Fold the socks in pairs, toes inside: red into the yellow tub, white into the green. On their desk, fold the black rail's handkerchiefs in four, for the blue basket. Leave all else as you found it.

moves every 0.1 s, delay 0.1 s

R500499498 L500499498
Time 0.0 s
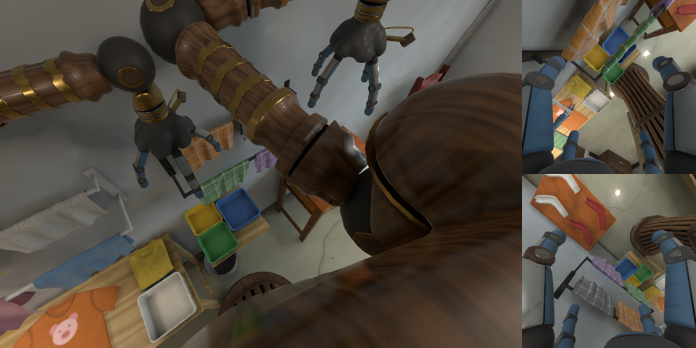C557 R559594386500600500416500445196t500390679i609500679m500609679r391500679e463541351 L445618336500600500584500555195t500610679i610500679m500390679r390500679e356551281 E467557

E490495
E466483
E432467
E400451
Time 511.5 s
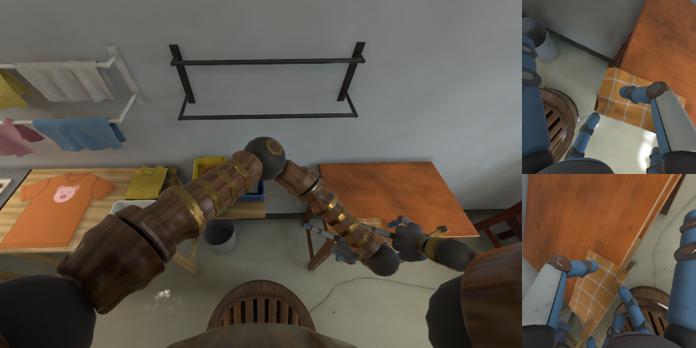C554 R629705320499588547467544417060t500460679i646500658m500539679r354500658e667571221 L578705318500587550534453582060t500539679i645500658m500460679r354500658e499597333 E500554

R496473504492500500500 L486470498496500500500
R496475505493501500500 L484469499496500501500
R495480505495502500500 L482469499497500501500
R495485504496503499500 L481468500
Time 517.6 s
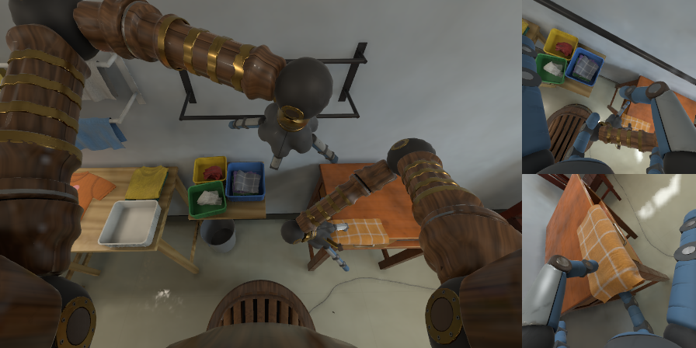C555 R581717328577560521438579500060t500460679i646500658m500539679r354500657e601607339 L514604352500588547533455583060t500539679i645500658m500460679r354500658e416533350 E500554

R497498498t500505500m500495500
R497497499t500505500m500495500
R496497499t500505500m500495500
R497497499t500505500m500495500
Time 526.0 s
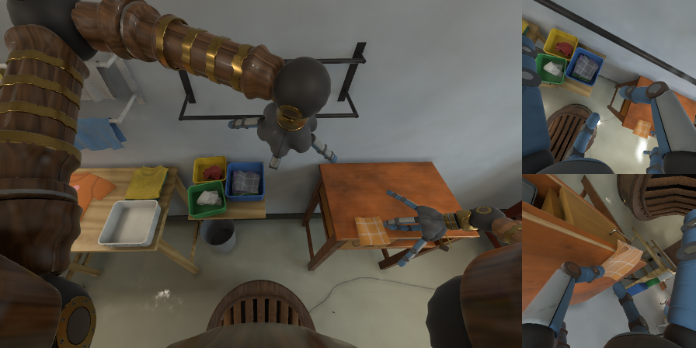C554 R635706330434573520426433499029t500476679i646500658m500524679r354500657e666593233 L514604352500588547533455583060t500539679i645500658m500460679r354500658e415533351 E500555

R515493499
R516491499
R514488499
R512487500e502493504
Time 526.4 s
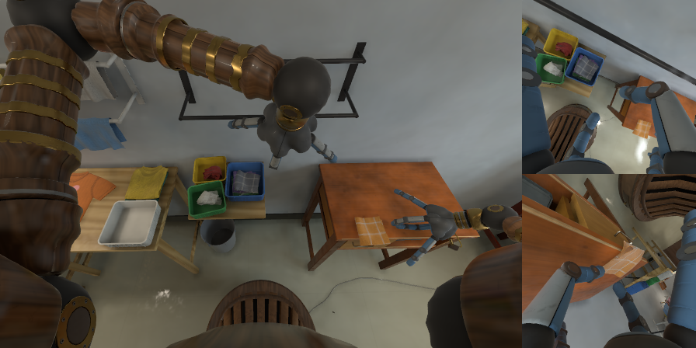C554 R643703330434573520426433499029t500476679i646500658m500524679r354500657e666592233 L514604352500588547533455583060t500539679i645500658m500460679r354500658e415533351 E500554

R507491500e502494505
hold
hold
R499498499
hold
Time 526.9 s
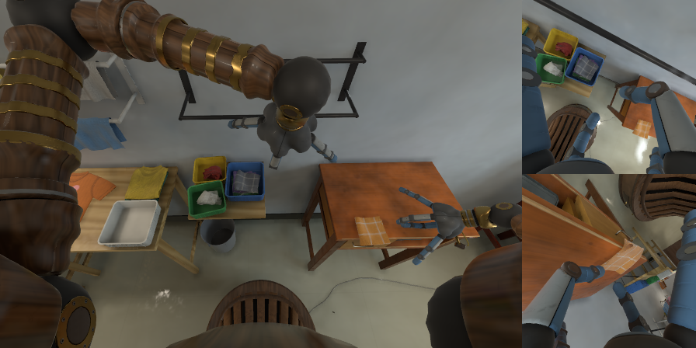C554 R645701330434573520426433499029t500476679i646500658m500524679r354500657e667589234 L514604352500588547533455583060t500539679i645500658m500460679r354500658e415533351 E500554

hold
R501494500500500499500t500495500m500505500 L506509492501500500500t500502500m500498500
R503488501500500498500t500489500m500511500 L513519485502500500500
R506485502500500497500t500485500m500515500 L517523482503499500500
R506485502500500497500 L518524482503499499500
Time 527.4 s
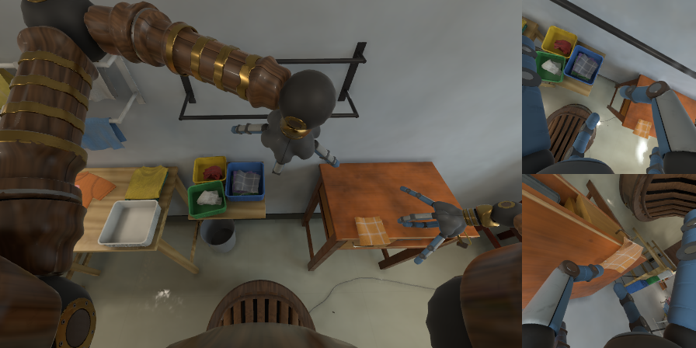C554 R646698331435574520425434499038t500471679i646500658m500528679r354500657e667587233 L517609349500588548533454583062t500541679i645500658m500459679r354500658e420534352 E500555

R505484501499500497500e503484504 L520526481503500499500
R505483501499499497500e503484506 L520527481503500499500
R505482502500499497500e502485503 L521527481503499499500
R505481502500500497500e502486502 L522528481503499499500
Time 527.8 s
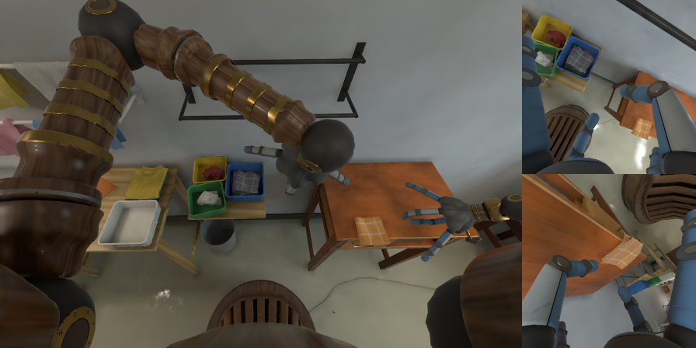C554 R649692332439577519422438500060t500460679i646500658m500539679r354500657e668581234 L525620342500585552532450581063t500541679i645500658m500458679r354500658e436540355 E500554

R507480502500500497500e502484503 L524530480504500499500e548510498
R507479501500500496500 L525531479504500499500e551502494
R507477501499499496500 L526531480504499499500e552509492
R507476501499499496500 L527531481504499499500
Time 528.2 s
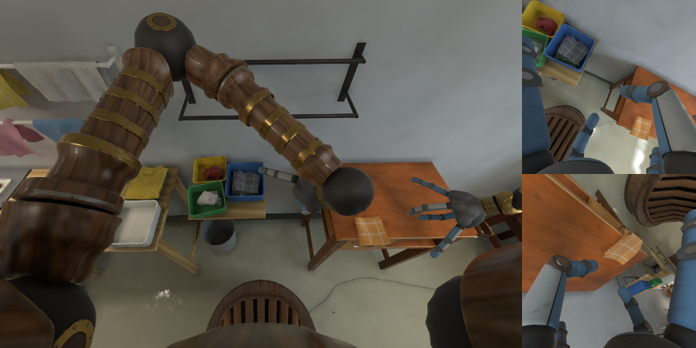C554 R652684333443580519418442500060t500460679i646500658m500540679r354500657e669572233 L536634334500582557530446578063t500541679i645500658m500458679r354500658e457544354 E500554

R507475502499499495500 L528533481504500499500
R507475501500500495500 L528534481504500499500
R506475501500500495500e500479503 L529534481504499499500
R506475500499499495500e499475504 L531533481504499498500
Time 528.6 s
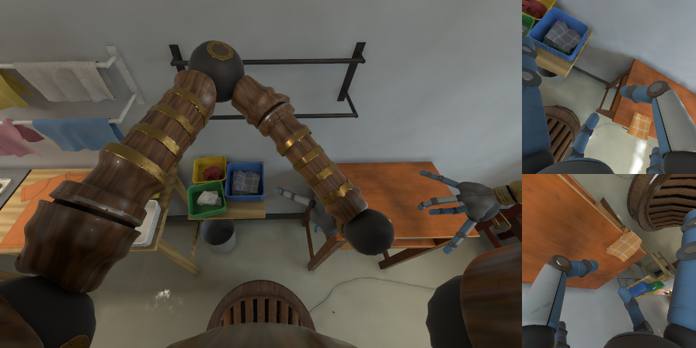C554 R656674334449584517414448500060t500460679i646500658m500540679r354500657e669562233 L549648326500578562529440575063t500541679i645500658m500458679r354500658e479555349 E500555

R506476500499499495500e499478505 L531533482504500498500
R505478500499499496500e499483504 L532533483504500499500
R505479500500500496500e499486503 L534532484505499499500
R504481501500500497500e498485501 L534532484505499498500
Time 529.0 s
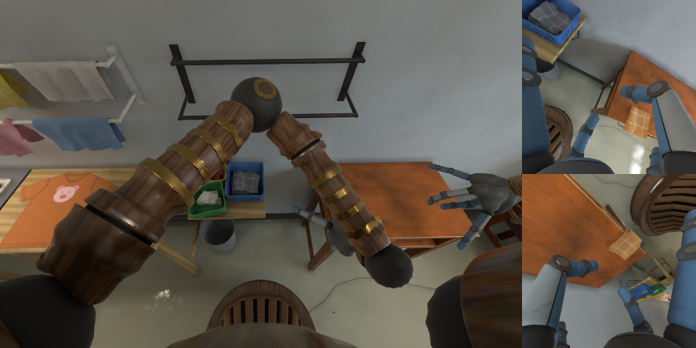C554 R659664334455588515411455500060t500460679i646500658m500540679r354500657e668551234 L563663319499574567527435571063t500541679i645500658m500458679r354500658e498568340 E500555

R504482500500500497500 L535531485504500498500
R503482501499499497500 L535530485504500498500
R502483500499499497500 L535529486504500498500
R501486500500500497500 L534529488504500498500
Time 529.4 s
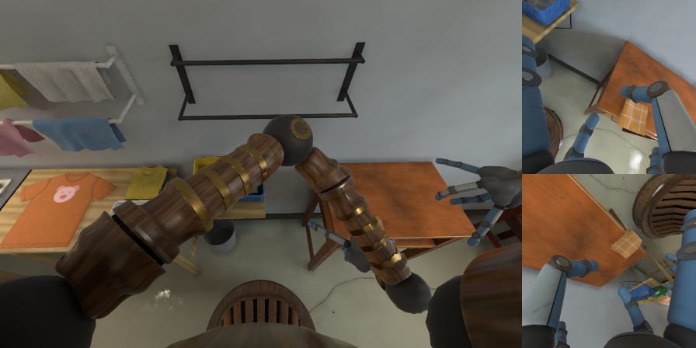C554 R662656335460590515409459500060t500460679i646500658m500540679r354500657e667544234 L578677313499569572524430567063t500541679i645500658m500458679r354500658e513580326 E500555

R502488499500500497500 L534528492504500498500
R501489499500500497500 L533527494503500499500
R500491500e499494504 L532527496503500499500
R500493500500500499500 L531526498503501498500
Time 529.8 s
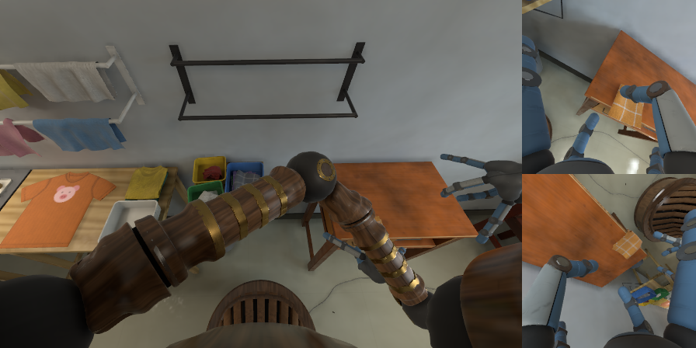C554 R663651335464592514407464500060t500460679i646500658m500540679r354500657e666539234 L594690310498564576523426563063t500541679i645500658m500458679r354500658e524591311 E500555

R500495499 L531525499502501498500
R500495499 L529524499502500498500
R500495499500500499500 L528523499
L527522500501501499500
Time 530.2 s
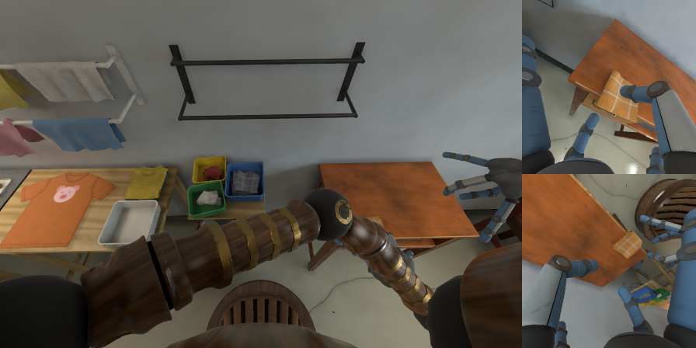C554 R663649335465592514407464500060t500460679i646500658m500540679r354500657e665537234 L607702309498561579521423560063t500541679i645500658m500458679r354500658e531601294 E500554

R499497499 L523518502502501499500
L519516502
L514512502501501498500
hold
